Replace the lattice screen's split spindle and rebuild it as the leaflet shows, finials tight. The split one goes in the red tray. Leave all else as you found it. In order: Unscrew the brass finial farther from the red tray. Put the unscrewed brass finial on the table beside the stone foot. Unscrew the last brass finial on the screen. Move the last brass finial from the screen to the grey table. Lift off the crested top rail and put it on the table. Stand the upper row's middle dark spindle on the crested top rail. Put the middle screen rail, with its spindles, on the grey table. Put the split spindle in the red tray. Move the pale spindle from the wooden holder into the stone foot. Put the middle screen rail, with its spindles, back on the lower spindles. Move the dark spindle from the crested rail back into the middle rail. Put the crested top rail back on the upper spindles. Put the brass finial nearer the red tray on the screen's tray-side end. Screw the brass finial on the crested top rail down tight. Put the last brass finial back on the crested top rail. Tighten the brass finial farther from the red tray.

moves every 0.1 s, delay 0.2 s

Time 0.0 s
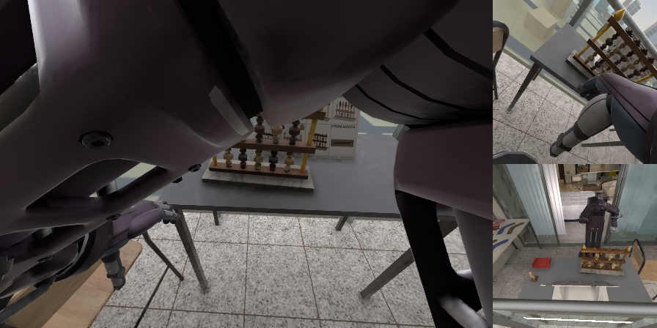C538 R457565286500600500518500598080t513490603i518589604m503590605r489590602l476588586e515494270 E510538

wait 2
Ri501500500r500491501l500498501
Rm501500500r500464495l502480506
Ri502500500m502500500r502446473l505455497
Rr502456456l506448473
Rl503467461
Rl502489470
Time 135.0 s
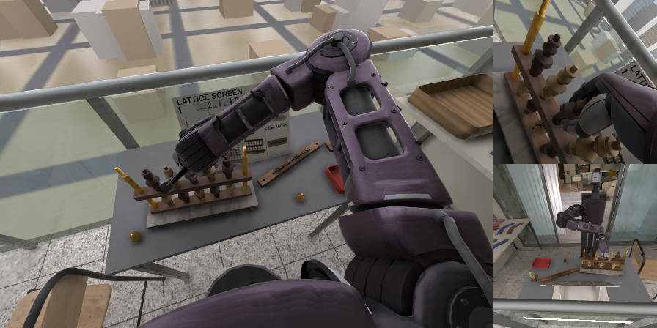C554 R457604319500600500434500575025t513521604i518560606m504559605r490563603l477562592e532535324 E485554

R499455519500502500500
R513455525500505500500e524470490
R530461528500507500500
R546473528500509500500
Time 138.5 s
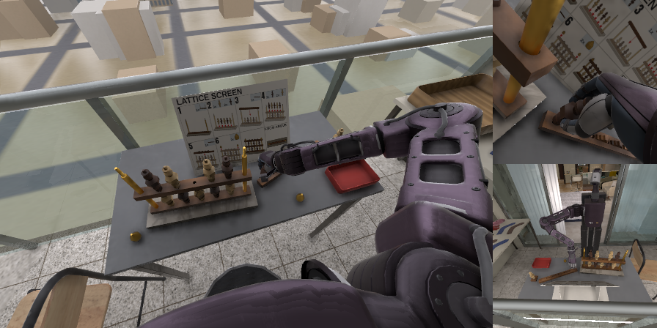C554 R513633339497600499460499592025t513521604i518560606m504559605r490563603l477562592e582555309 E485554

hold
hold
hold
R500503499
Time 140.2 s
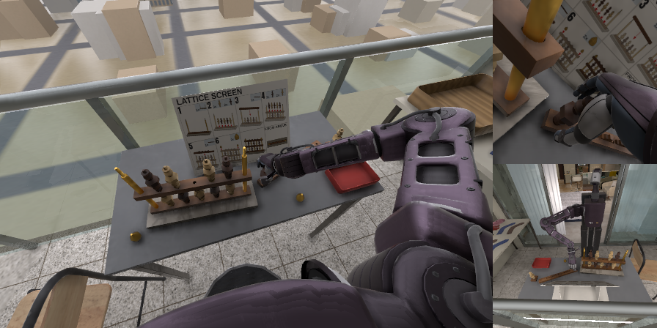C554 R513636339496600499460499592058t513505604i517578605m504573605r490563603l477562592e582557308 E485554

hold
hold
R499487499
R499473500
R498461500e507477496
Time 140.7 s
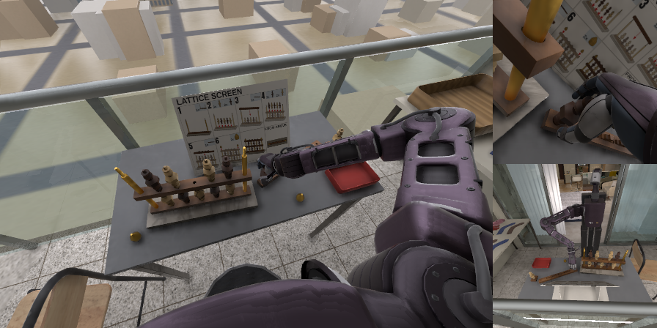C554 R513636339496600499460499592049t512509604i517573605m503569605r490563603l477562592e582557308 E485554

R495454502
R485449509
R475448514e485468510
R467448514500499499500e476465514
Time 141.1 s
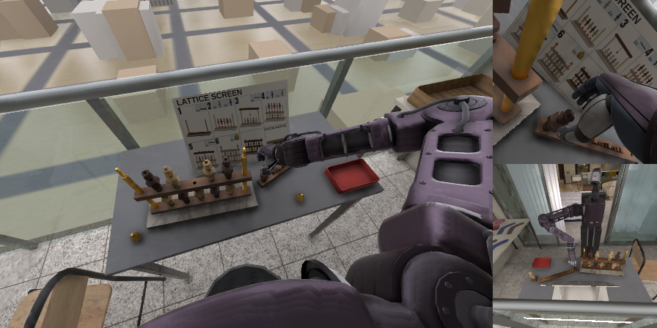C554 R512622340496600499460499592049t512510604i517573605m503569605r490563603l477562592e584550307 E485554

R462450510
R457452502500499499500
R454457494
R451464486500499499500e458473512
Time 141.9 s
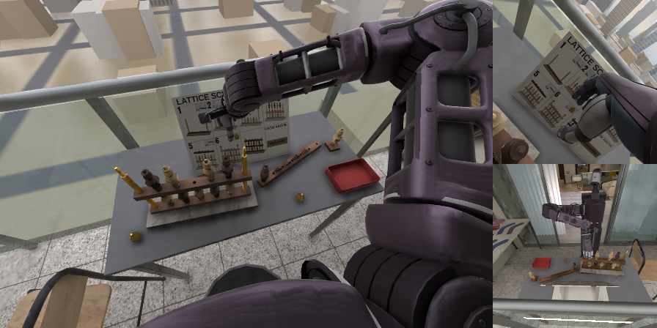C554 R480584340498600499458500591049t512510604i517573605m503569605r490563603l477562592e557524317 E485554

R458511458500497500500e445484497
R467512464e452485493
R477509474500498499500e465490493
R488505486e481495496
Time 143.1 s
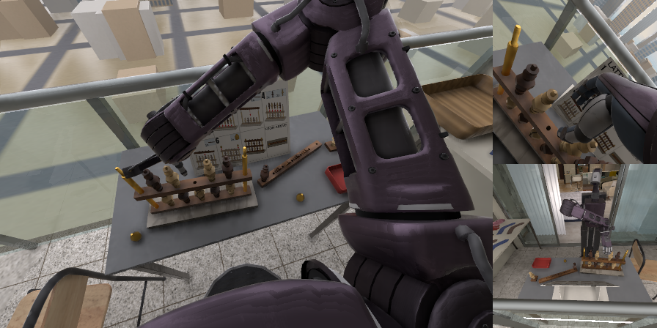C554 R455593318500600500453500588049t512510604i517573605m503569605r490563603l477562592e523519319 E485554

R500544499e488533506
R500537499e493528505
R500528499e495522503
R500516499
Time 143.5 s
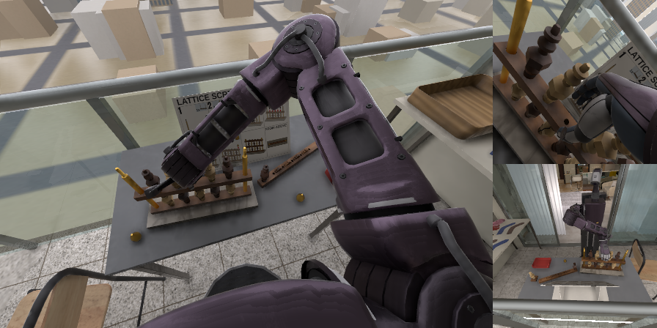C554 R455612318500600499453501588049t512510604i517573605m503569605r490563603l477562592e519532322 E485554

hold
hold
R499499498
Rt500508500i500494500r500494500
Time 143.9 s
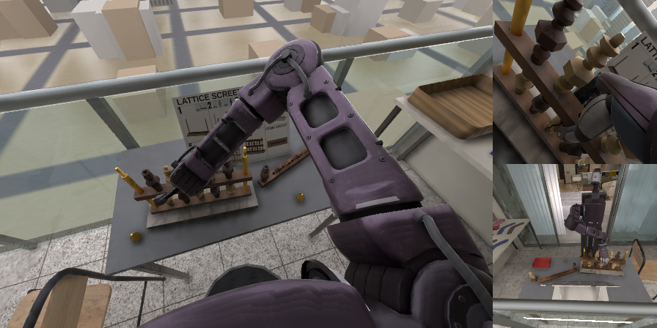C554 R455620318500600500453500588049t512510604i517573605m503569605r490563603l477562592e517538323 E485554

Rt500516500i500485500r500486500
hold
hold
Rt501511499i500491499r500489497
Rt501517498i501487499r500488497
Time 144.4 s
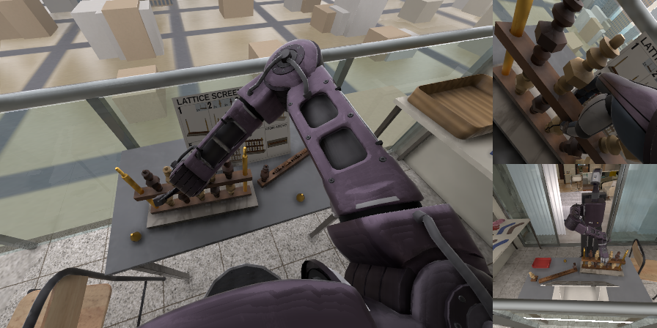C554 R455620318500600500453500588034t512519605i517563605m503569605r490555603l477562592e517538322 E485554

Rt501522496i500485498
Rt502528493i500485498
Rt502532489
Rt502533488
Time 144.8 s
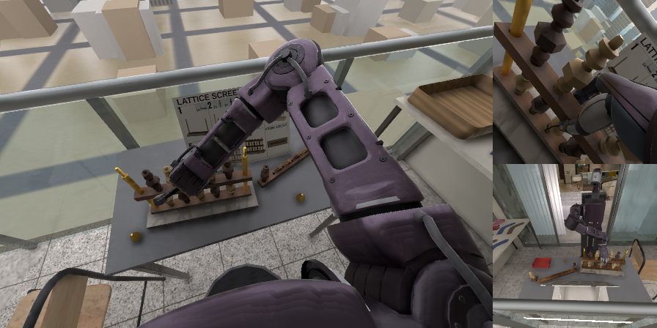C554 R455619318500600500453500588034t513519606i518561606m503569605r488553604l477562592e517538322 E485554

hold
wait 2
R499500499500500499500
R499498500501500498500
R499494500
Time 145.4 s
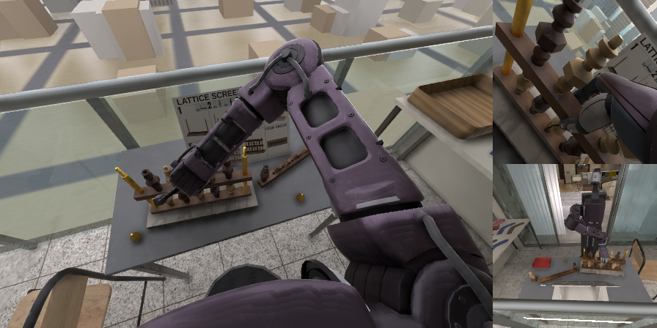C554 R455619318500600500453500588032t513521606i518563607m503569605r488554605l476562592e517538323 E485554

R499490499500500499500
R499491499
hold
R500498499
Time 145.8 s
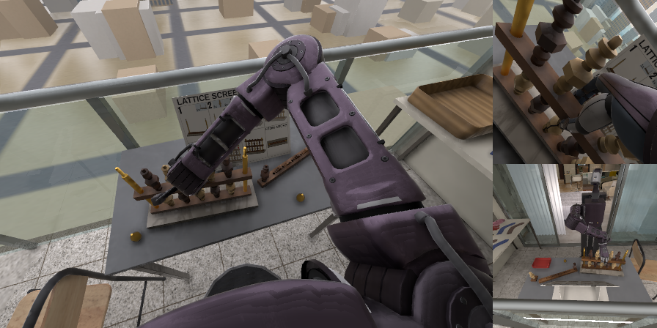C554 R455617318502600500453501588032t513521606i518563607m503569605r488554605l476562592e517536322 E485554

hold
hold
R500497499501500500500
R500495499501500501500
R500493499501500501500
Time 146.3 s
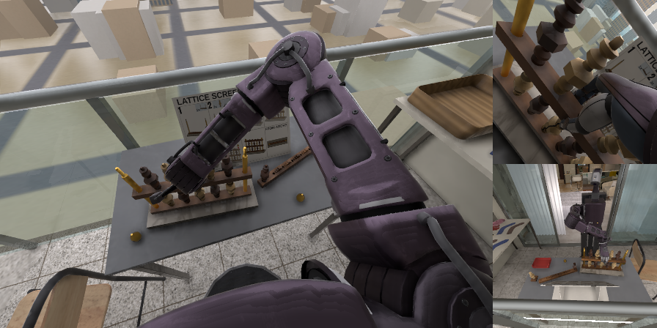C554 R455616318502600500453501588032t513521606i518563607m503569605r488554605l476562592e517536322 E485554

R500491499
R500487499
R499485499
R499485499e501488497
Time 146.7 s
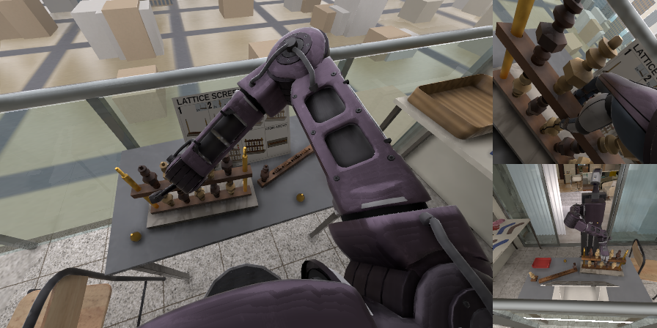C554 R455614318501600501453499588032t513521606i518563607m503569605r488554605l476562592e518534322 E485554

R499486499e501488497
R500491499e501492498
hold
hold
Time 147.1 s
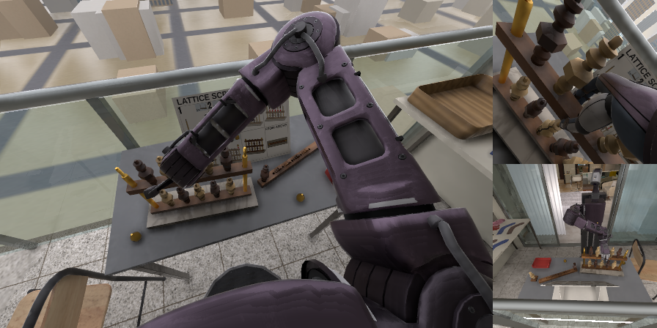C554 R455609318501600501453499588032t513521606i518563607m503569605r488554605l476562592e519529321 E485554

R499499499
R499498499
R499494499500499501500
R500489499
R500485499
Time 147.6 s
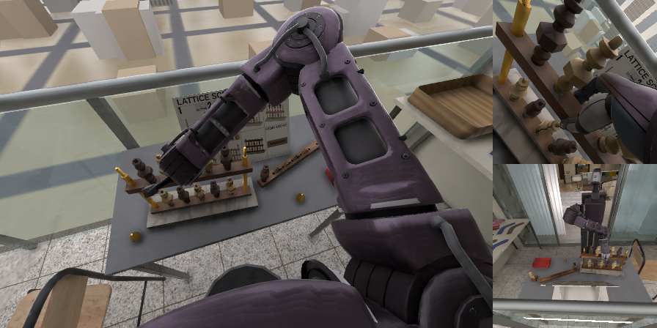C554 R455608318501600501453499588032t513521606i518563607m503569605r488554605l476562592e519529321 E485554

R500484499
R499485499
R499487499
R499491499
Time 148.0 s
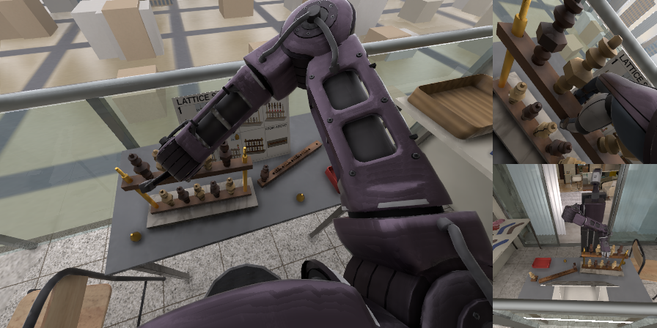C554 R455602318500600501452499588032t514521606i518563607m503569605r488554605l476562592e521525320 E485554

hold
hold
hold
R500499499
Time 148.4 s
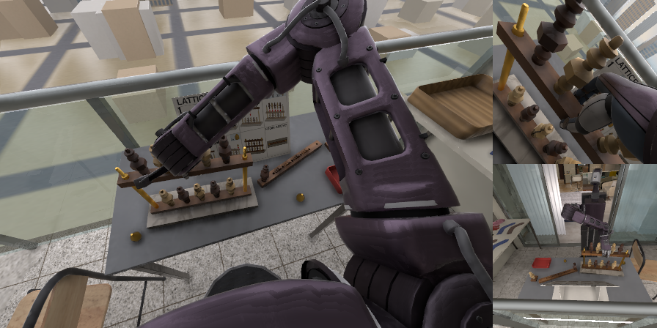C554 R455599318500600501452499588032t514521606i518563607m503569605r488554605l476562592e522523320 E485554

hold
R500497499
R500496499
R500493499
R500491499e502491497
R499487499e503489496
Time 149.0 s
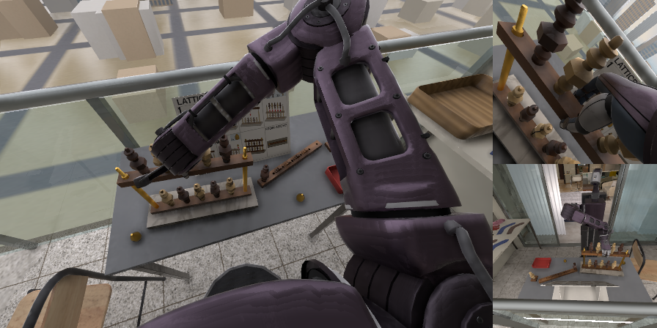C554 R455598318500600501452499588032t514521606i518563607m503569605r488554605l476562592e522523320 E485554

R499484499500500500500e504489496
R500484499e505489496
R500486499e504490497
R499491499e502494498
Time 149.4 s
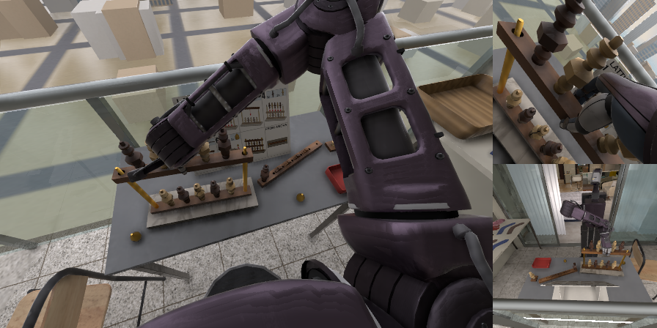C554 R455593318500600501452499588032t514521606i518563607m503569605r488554605l476562592e524519318 E485554

R499496499e501498499
Re501500500
hold
hold
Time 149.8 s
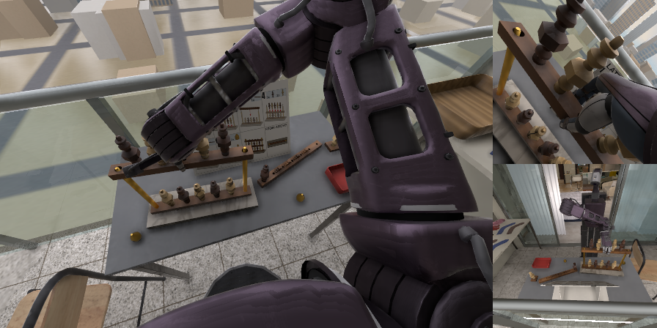C554 R455590318500600501452499588032t514522606i518563607m503569605r488554605l476562592e525516317 E485554

hold
hold
R500500498
hold
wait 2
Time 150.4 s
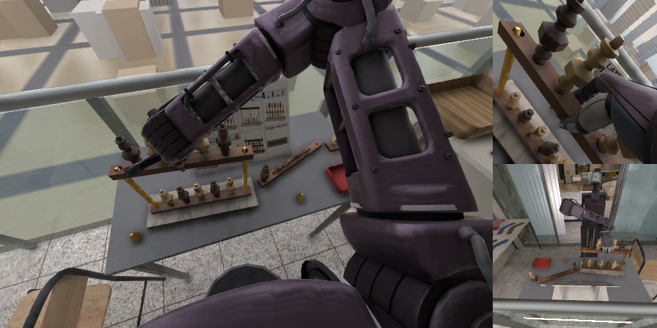C554 R455590318500600501452499588032t514522606i518563607m503569605r488554605l476562592e525517318 E485554

R499493498500499500500
R499487498501498500500
R499484499
R499482499
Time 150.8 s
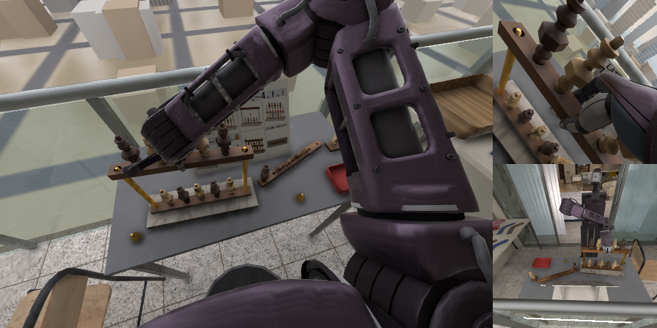C554 R455590318500600501451499587032t514522606i518563607m503569605r488554605l476562592e525516317 E485554

R499482499e504488494
R500485499e503489494
R500490498
hold
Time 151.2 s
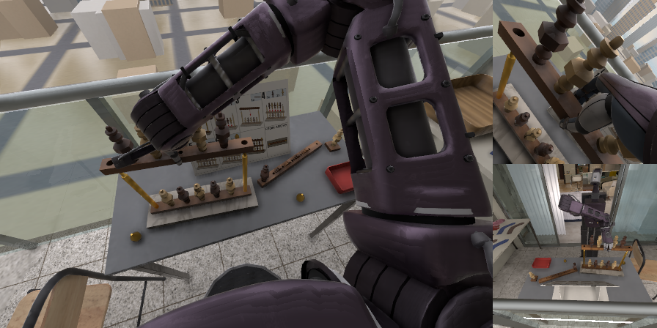C554 R455582318500600502450498587032t514522606i518563607m503569605r488554605l476562592e527512315 E485554

R499499499
hold
hold
hold
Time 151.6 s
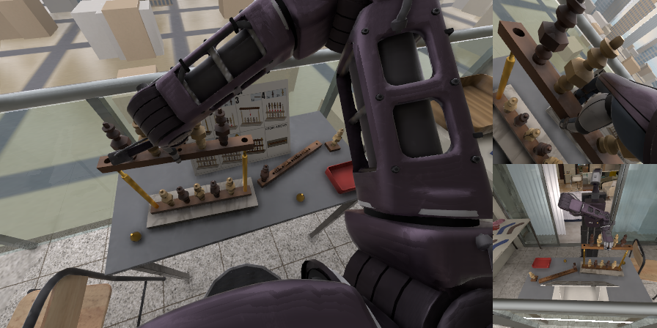C554 R455581318500600502450498587032t514522606i518563607m503569605r488554605l476562592e528511315 E485554

R506492499500496500500
R515484501500491499500
R528479503500486499500
R539480504500484500500
R547487504500485500500e565503490
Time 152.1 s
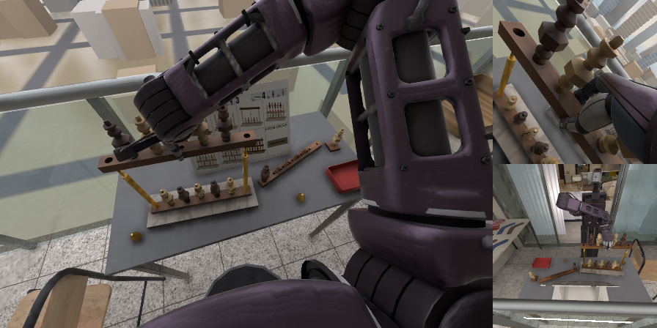C554 R458578318500600501445499583032t514522606i518563607m503569605r488554605l476562592e533509314 E485554

R550495504500488500500e564509487
R550501504500491499500e561515485
R549504504500493499500e558519481
R548507504500495499500e554523478
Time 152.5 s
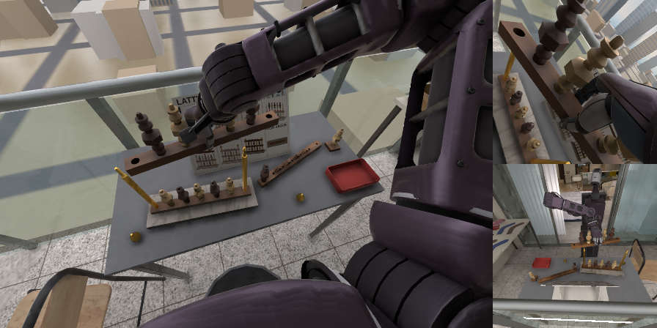C554 R476573320499600502429498570032t514522606i518563607m503569605r488554605l476562592e559511311 E485554

R549509505500495499500e553527474
R548512505500496499500e549531471
R546516506500496499500e544533469
R544521507500496499500
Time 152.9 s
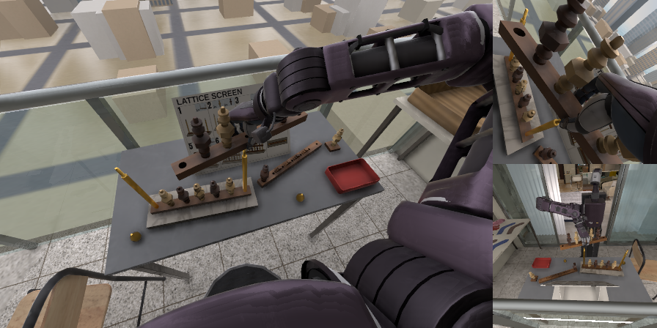C554 R498576323500600502423499563032t514522606i518564607m503569605r488554605l476562592e582521302 E485554

R541525508500497499500
R537530509500498499500
R534533510500498499500
R531537510500498499500
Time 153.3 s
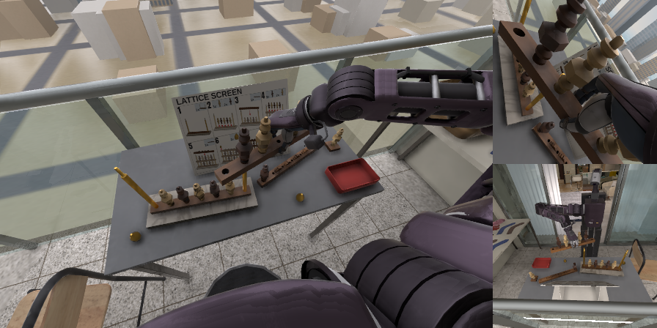C554 R515583326499600502420499560032t514522606i518564607m503569605r488554605l476562592e598536289 E485554

R527541510
R523542511
R521544511
R519545511
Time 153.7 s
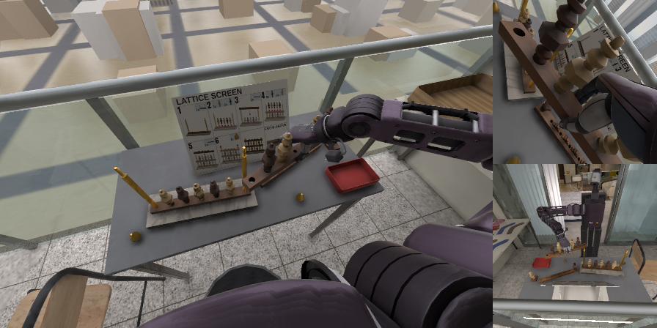C554 R530600331500600501418499557032t514522606i518564607m503569605r488554605l476562592e604546281 E485554

R517545511501499500500
R518545511
R518544511
R518545511
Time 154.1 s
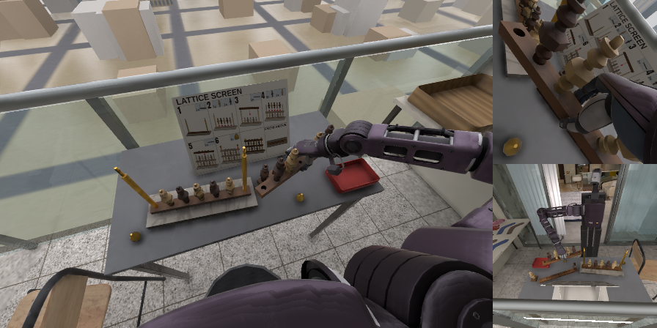C554 R539620335500600501418499557032t514522606i518564607m503569605r488554605l476562592e604549282 E485554

R517543511e491519511
R513538509e493524508
R510531505
R504522503
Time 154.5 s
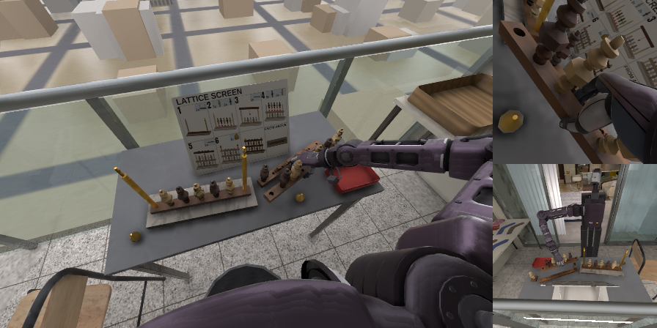C554 R546637340500600501417499556032t514522606i518564607m503569605r488554605l476562592e600554288 E485554

R500515500
R499507499
hold
hold
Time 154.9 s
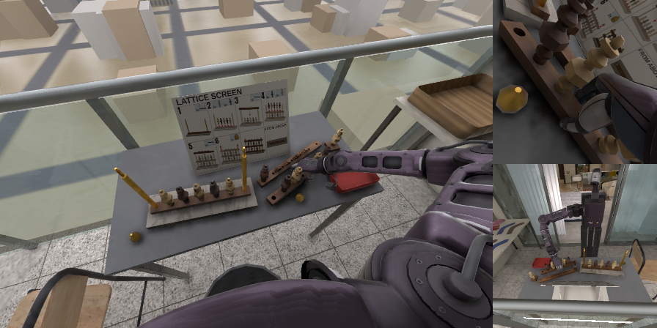C554 R550650342500600501418499557032t514522606i518564607m503569605r488554605l476562592e597561291 E485554

hold
Rt498486499i500509500r499510500
Rt498478498i500514500r499516500
Rt499478497i500518498r499517499
R499500499t500487498i500508499r501507499
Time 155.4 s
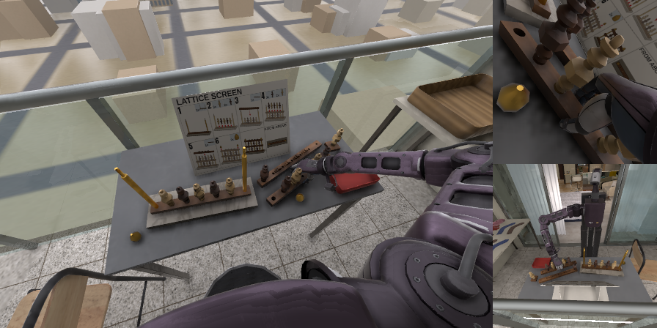C554 R550651342500600502418499557036t514519605i518567607m503569605r487557605l476562592e597561291 E485554

Rt499498499i500498499r502497499
Rt499505501i500493500r502494499
Rt500507501i500494499
Rt500506501r501498499
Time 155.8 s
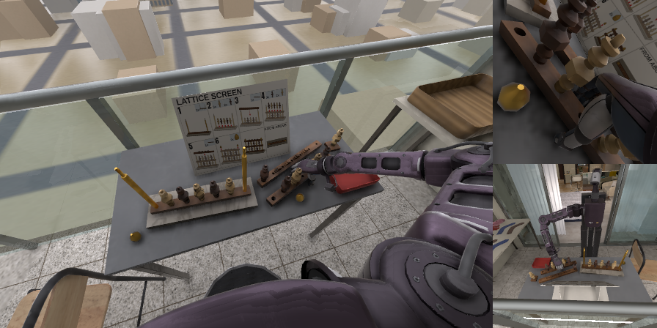C554 R550651342500600502418499557059t513502603i518578606m503569605r488568604l477562592e597561291 E485554

Rt501504500
hold
hold
Rt500501500
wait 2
R498498500
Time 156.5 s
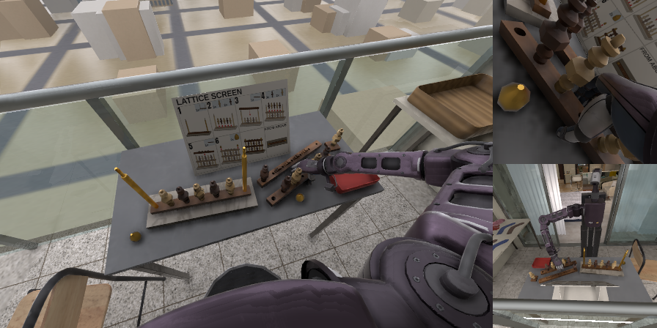C554 R550651342500600502418499557048t513510604i518572605m503569605r489564603l477562592e597561291 E485554

hold
R498498500
R498499500
hold
hold
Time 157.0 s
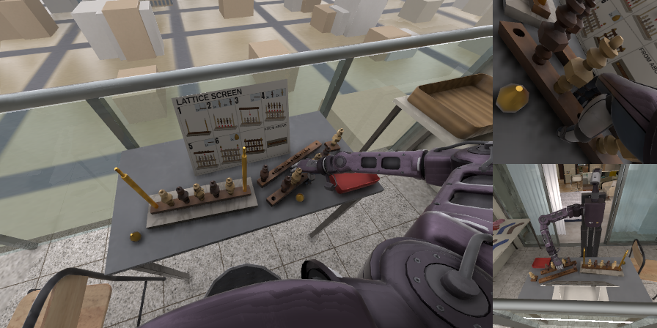C554 R550651342500600502418499557048t513510604i518572605m503569605r489564603l477562592e597561291 E485554

R499487499499502500500
R500473498498504500500
R499460498
R499454498
R499451499
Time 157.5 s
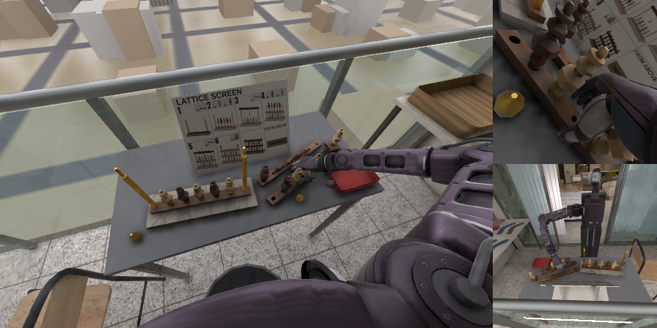C554 R550647342500600501419499558048t513510604i518572605m503569605r489564603l477562592e599558289 E485554

R497452499
R486456500
R472462502
R456471504
